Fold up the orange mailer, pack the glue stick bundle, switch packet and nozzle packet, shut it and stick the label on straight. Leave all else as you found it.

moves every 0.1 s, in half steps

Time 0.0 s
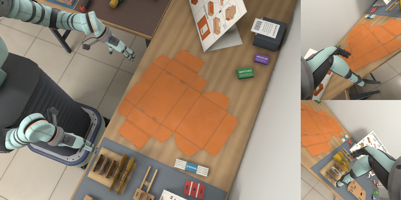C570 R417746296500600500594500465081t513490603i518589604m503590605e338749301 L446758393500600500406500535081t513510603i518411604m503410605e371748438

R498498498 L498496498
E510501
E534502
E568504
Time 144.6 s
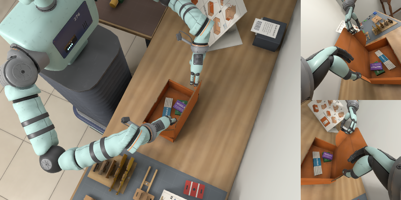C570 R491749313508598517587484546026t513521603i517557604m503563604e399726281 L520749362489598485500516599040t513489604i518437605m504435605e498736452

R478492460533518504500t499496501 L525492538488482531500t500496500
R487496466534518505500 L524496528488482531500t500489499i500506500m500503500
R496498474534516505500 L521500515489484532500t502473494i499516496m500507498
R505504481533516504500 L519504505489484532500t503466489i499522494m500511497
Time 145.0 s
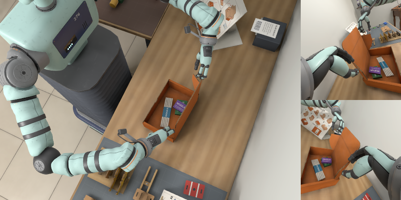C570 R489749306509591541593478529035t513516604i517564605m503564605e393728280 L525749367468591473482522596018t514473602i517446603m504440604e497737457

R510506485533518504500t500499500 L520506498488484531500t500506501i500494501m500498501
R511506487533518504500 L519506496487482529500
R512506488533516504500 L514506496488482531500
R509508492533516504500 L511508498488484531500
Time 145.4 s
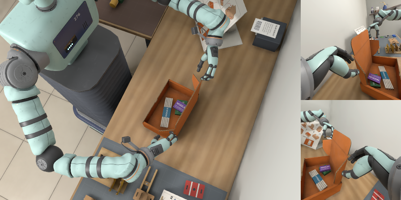C570 R492750304512578561596476511036t512515604i517564605m503564605e393732282 L529750365452578460464524590033t513483604i517437605m504437605e495740456

R506510494533518504500 L509510499488484531500m500499500
R501514495533518504500 L504514500488482531500
R501516497533516504500 L503516501488482531500
R499516498533516504500 L501516502488482531500
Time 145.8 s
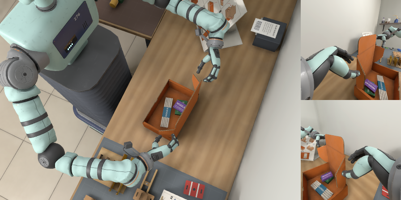C570 R493753303519561577597479493036t512515604i517564605m503564605e391737285 L530753365441561447448521583036t513485605i517436606m504436605e491744455

R497518502533518504500 L497518502488482531500
R498516504533518504500 L496516500488484531500
R500512507533518504500 L493514497488484531500
R501512513533518504500 L490512495488482531500
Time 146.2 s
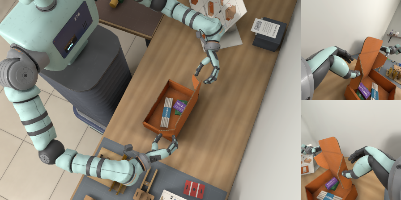C570 R493757304528541587596486475036t512515604i517564605m503564605e388743290 L529757364437541434433514573036t513485605i517436606m504436605e486749456

R503508517532516502500 L487506489487482529500
R505504520534516503500 L485504486488482531500
R508502525533516504500 L481502481488484531500
R512500532527514502500 L477500474489486525500
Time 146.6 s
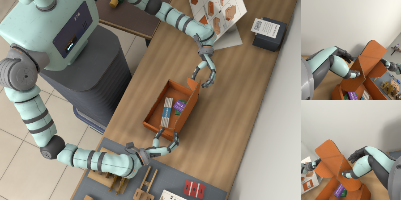C570 R496758309538520590592496462036t512515604i517564605m503564605e386749295 L526757360439520424423504563036t512485604i517436606m504436605e479755455

R515498537520512502500 L474500469492490519500e470520478
R515498537510506501500t501500500 L473498467495494510500
R513498534 L475498471
R508498521 L485498483
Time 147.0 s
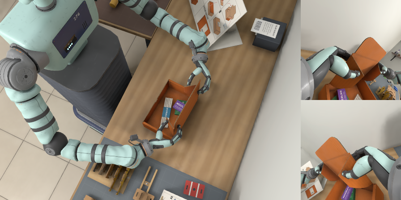C570 R499758316541514590591500458036t512515604i517564605m503564605e387752299 L521758353440514421420500560036t512485604i517436606m504436605e474758451

Rt501500500 L494496494
hold
hold
R506496506i500497500m500497500 L496498493i500504500m500504500
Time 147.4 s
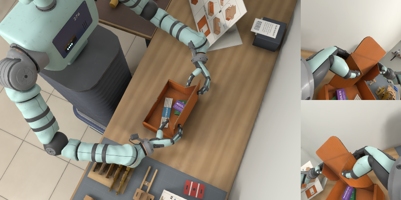C570 R499758316541514590591500458036t512515604i517564605m503564605e388752299 L521758353440514421420500560036t512485604i517436606m504436605e474758451

R512496509i500495500m500495500 L496498486500498500500i500506500m500505500
R511498507 L498498485m500505500
R510498505500500500500i500495500m500495500 L497498488i500506500m500505500
R508498505i500495500m500495500 L499496491i500506500m500505500
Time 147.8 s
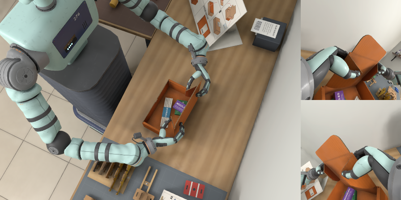C570 R502758318541514590591500459031t513514604i517558605m503558605e390752300 L521758350441514420420500560030t513485604i517442606m504442606e474758449

R507496503i500495500m500495500 L500496493i500501500m500505500
R505496501500500500500i500495500m500495500 L501496495m500506500
R504498500i500495500m500495500 L502496496m500506500
R504498500i501500500m500495500 L502496496t501483497i500512497m500504498
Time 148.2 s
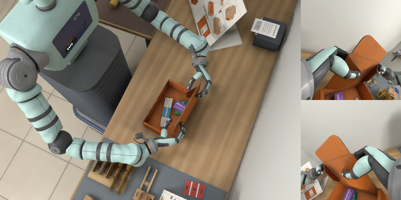C570 R503758317541514590591500459027t513513604i517553606m503552605e392752300 L522758349441514420420500560028t513486605i517443606m504448606e475758448

R504496500t500501500m500495500 L502498496t503467489i499523491m500508495
Rt500510499i500495498m500498499 Lt505456480i499529486m500511493
Rt502527493i499483494m500494496 Lt504467484
Rt504541484i498475488m501489493 L499496503t504473486i500523488m501510497
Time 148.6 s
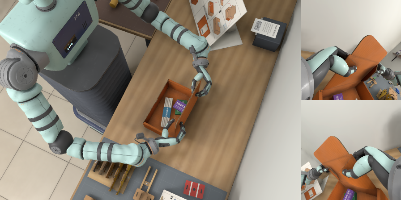C570 R504758317541514590591500459012t513524603i518548604m503549604e393751300 L522758348441514420420500559003t513469601i517454603m503454602e476758447

Rt504539482i499475487m501487493 L499496503t504472485
Rt503528485i498477487m501488495 Lt504471484i499524487m501511496
Ri498476487m500489496 Lt504468482i498525486m500512495
Rt503528485m499489496
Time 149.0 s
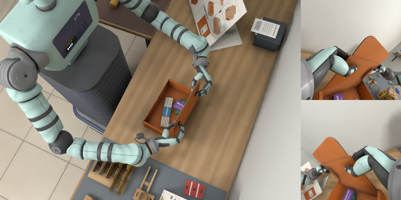C570 R504758317541514590591500459002t514529602i518543603m507544603e393751300 L522758348441514420420500559002t513471603i517457604m504456603e476758447

Rt504530483i498477486 Lt504466480m499512494
Rm498489494
hold
Lt504467481i498521488m501509495
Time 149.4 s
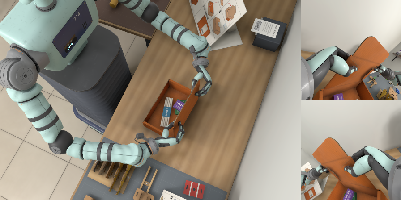C570 R504757317541514590591500459001t513529603i518542603m503543603e393751300 L522758348441514420420500559002t513471603i518457604m503456604e476758447

Lt502475489i499511494m501507496
Lt501499502i501483502m499486502
Lt500533502i501453498m500457500
Lt499554492i501439488m499441491
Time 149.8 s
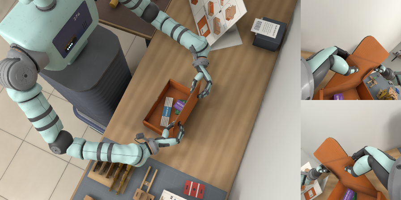C570 R504757317541514590591500458001t513529603i517542603m502543603e393751300 L522758348441514420420500559040t513484606i519430606m504433607e476758447

Lt501554487i499449485m500447486
hold
Lt500517488i499489492
Lm500495496
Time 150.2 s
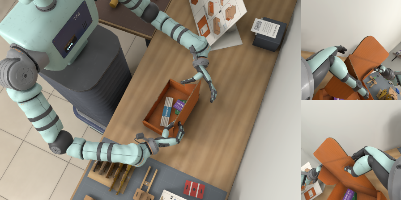C570 R504757317541514590591500458001t513529603i517542603m502543603e393751300 L522758348441514420420500559081t513529592i518391591m504391592e476757447

hold
Rt503526486i499482490m502492495
Rt501516494i500496497m502496497
Rt499493504i501525503m501516503
Rt500458498i502555494m500541500
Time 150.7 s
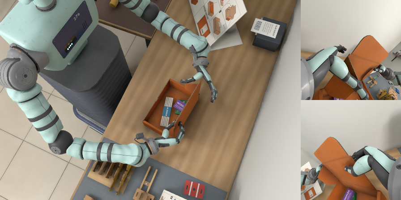C570 R504758317541514590591500459011t513527604i518553605m503550604e393751300 L522758348441514420420500559081t513531589i518390590m504389591e476757447

Rt501443489i501560489m499561490
Rt501450484i499543486m501550488
Rt500472486
Rt499489492i499509493
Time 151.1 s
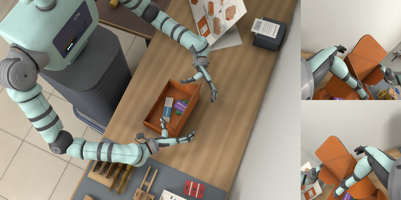C570 R504758317541514590591500459081t513472592i518605593m503606594e393751300 L522758348441514420420500559081t513531589i518390590m504389591e476757447

Rt499496496m501506495
Rt500498498i500502499m500503498 Lt500499500m500501500
R497496488t500506504i500493505m500495504 L504496511t500494505i500506505m500506505
R494494466t500511509i500489509m500489509 L515496526t500489509i500512509m500512509
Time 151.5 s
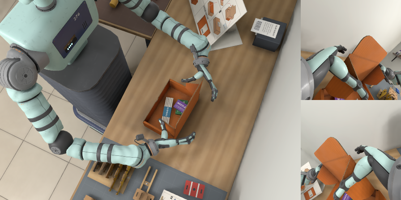C570 R504757315541514590591500459081t513472592i518606593m503606594e393751300 L523757350441514420420500559081t513529591i518393592m504392593e476757447

R494482455496498500500t500509508i500497503m500498502 L526498540t500489509i500512509m500511509
R497466455491498501500t500508505i500496502m500498500 L534498552502500499500t500492506i500512508m500512508
R504450465485496502500t500495497i500497502m500497502 L533502550505500497500t500495503i500512507m500512507
R513434476479494503500t500498498i500495503 L523510535513502494500t500497502i500510506m500511505
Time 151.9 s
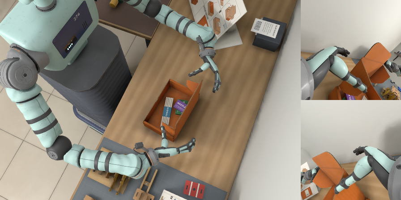C570 R504750306538522590592497461081t513478597i518600597m503601598e394746294 L530759360441517421420499559081t513519599i518407602m504407603e479755452

R527434479473494505500t500499499 L515516517520502490500t500495502i500505503m500505503
R542448477468492505500t500502501 L509520507525500487500t500494503i500504502m500504501
R551460476466492506500t500503502m500499501 L505524501528500488500t500492504i500502501
R554466477466492506500t500506503i500497501m500497501 L502524499528502488500t500498500i500505501m500503500
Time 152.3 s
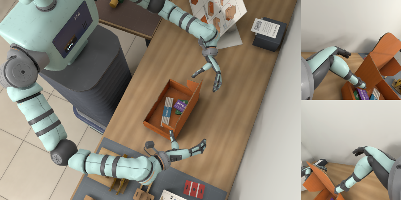C570 R514740300531544584595493468081t513479598i518597599m504598600e405732287 L533765361443537427420495560081t513512602i518412605m504412605e483752455

R549470492466492506500t501518506i500488504m500492502 L501524497529502487500t500482503i500514503m500508501
R540478516468494505500t500499500i500501500m500499500 L500524496529502487500t500497501i500501500m500501500
R534484540468494505500t500502501i500501500m500499500 L500524496528502485500i500496499m500498500
R532488558466492506500t500492497i500507498m500504499 L500524496528502485500
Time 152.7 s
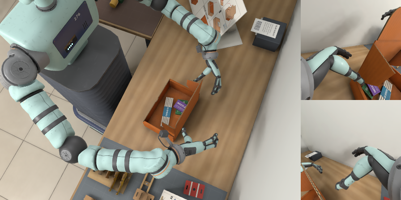C570 R523737305524565572597491476081t513485600i518595600m504595601e416722288 L533772360447557438420490559080t513507604i518415605m504413605e487748456

R530490566465492504500 L500526496528500488500
R530492569465492504500 L499530494524500490500
R530492569465492507500 L496534489516502492500
R529492567466492506500m500501500 L492534486509500495500
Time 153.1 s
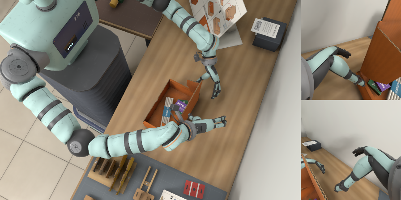C570 R529737317518581557598490484081t513481599i518598599m504597601e426715292 L533779359450569447420486558081t513509604i518413605m504412605e489746453

R525492557470492504500 L491522489503500498500
R519494547476494503500 L493508497
R510494529485496502500
R502494511
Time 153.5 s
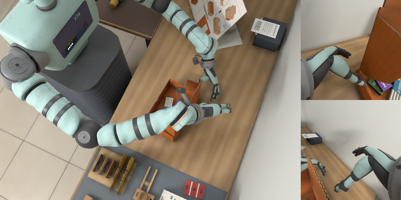C570 R534737327513590541599490491081t513481599i518598599m504598601e433709298 L532782358451570448420486558081t513509604i518413605m504412605e489747451

hold
hold
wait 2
R496498500
L497496499
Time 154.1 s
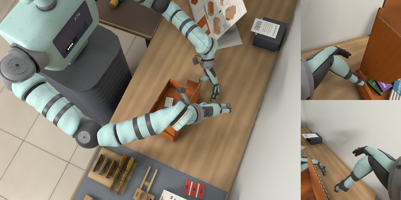C570 R534737327513590542599490491081t513481599i518598599m504598601e433709298 L532782358451570448420486558081t513509604i518413605m504412605e489747451

R496496500
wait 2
L497498499
L495504491
R492496502 L491512485500502500500
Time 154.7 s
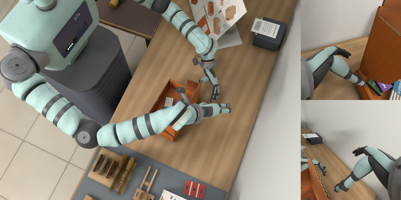C570 R534737327513590542599490491081t513481599i518598599m504598601e433709298 L532783357451570448420486558081t513509604i518413605m504412605e488747451

R477496512500502500500e488498484 L493520488
R457498521 L495520496
R440498532 L496512500
R429502541
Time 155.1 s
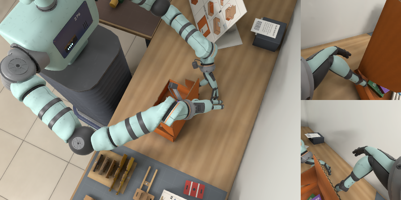C570 R526737331514590541599490489081t513481599i518598599m504598601e427710292 L532787355450570449420485559081t517512603i518413605m504412605e488748448

R424510544501500502500 Lt495497501
R426518544 Lt493496501
R428526543500500500500t500499500 Lt492495501
R431532541498498497500 L497502499500502496500t491494501
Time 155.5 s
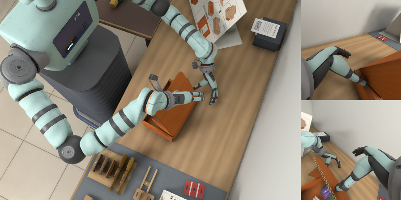C570 R510741341514590541599490489081t512482599i518598599m504598601e418715286 L531787355449570449420485559081t518512603i518413605m504412605e488748448

R435540539497498495500 L495500496505514492500t490494501
R437546538497500495500 L491500489510528489500t489493501
R442552535496500493500t500498499 L490500487512534488500t489493501
R447560532495498491500 L490502487511534487500t488492501
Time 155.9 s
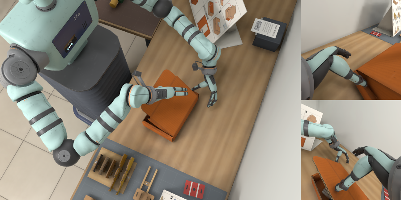C570 R497751349519590538598484489081t513482599i518598599m504598601e410725286 L530787353445575463431485571081t517512603i518413605m504412605e491745443

R455566530495498491500t500497499 L488502488511534487500t488491501
R460570526495500491500 L487500489510534485500t488491501
R466576521495500491500 L487500489509534483500t488490501
R473576516495500491500t500499499 L485502490509534483500
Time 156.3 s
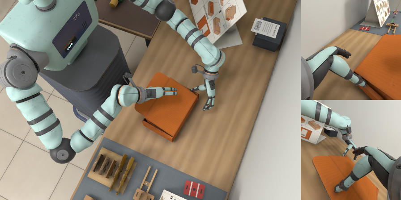C570 R488767354525590535597477491081t513480599i518598600m504598601e400739290 L528786351446582483449484585081t514511603i518413605m504412605e494740435

R479566512496500493500 L486502492507534484500t489490501
R486552508497500495500 L487502494505534485500
R493528504498500497500 L492504498503522489500t490489501
R499508503
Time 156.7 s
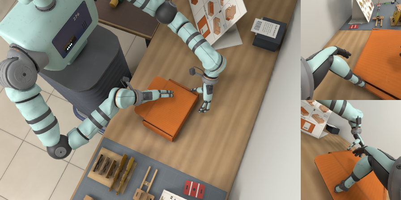C570 R485779356528590533596473491081t513480598i518598600m504598601e394747295 L525786350452588498467483593081t513510603i518413605m504412605e496737430

R501500502t501500500 Lt490489501
Rt501501500
Lt490490500
Lt489492500
R502498499 Lt489493499
R504500500t499501500
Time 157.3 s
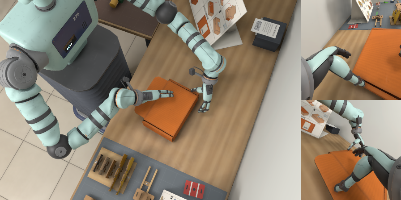C570 R485779356528590533596473491081t514481598i518598600m504598601e394747295 L525786350452588499467483593081t512509603i518413605m504412605e496737430

R504500500
Lt489493499
Lt492493500
Lt495493501
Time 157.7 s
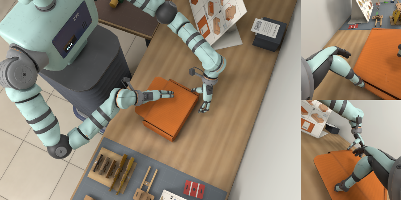C570 R486779356528590533596473491081t514481598i518598600m504598601e394747295 L525786350452588499467483593081t511510602i518413605m504412605e496737430

Rt500500501 L497502502498506497500
L490502499500520493500t499494501
L484502496502530487500
L483502494502532485500t500494501
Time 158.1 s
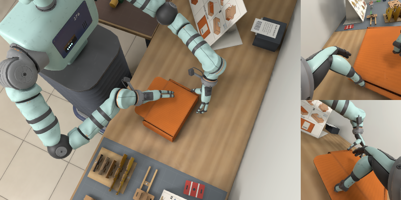C570 R486779356528590533596473491081t514481599i518598600m504598601e394747295 L524786349457590506478483596081t513510602i518413605m504412605e496736427

R497502502t500501500 L484500496502532485500t497494501
R491514505499502498500 L483500499500532484500
R488524507498502497500 L483500499500530484500t498494501
R490524506495500491500 L486500499500526488500t497494501
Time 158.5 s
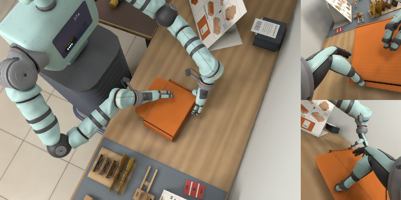C570 R484782357529590532596472491081t514482599i518598600m504598601e392749297 L521786349470594516499482598081t513510602i518413605m504412605e496735425

R495524503491500485500e478520518 L488500500499520491500
R498524501486502476500t500499500e472528526 Lt501495501
R500522500482502471500e462534534 Lt498494501
R500522500481500469500
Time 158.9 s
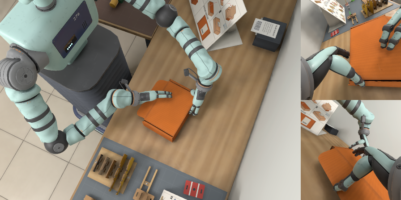C570 R484787357543587523590458494081t516480598i518598600m504598601e386754302 L520786349476595519506482598081t513510602i518413605m504412605e495734424

R500520500482500471500 Lt500495501
R498518501486500476500 Lt497495501
R498514501490500483500t497501500
Lt498496501
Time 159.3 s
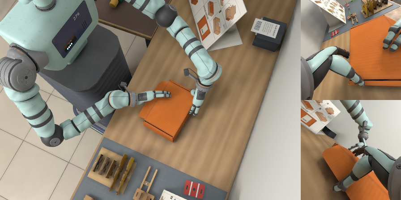C570 R484790357556581515582443499081t517480598i518598600m504598601e380760309 L520786349476595519506482598081t512509602i517412605m504412605e495734424

R502494496t496502501
R506480494t497501501 Lt500495501
R510470494t497502501 Lt502495501
R514464492 Lt498495501i502502501
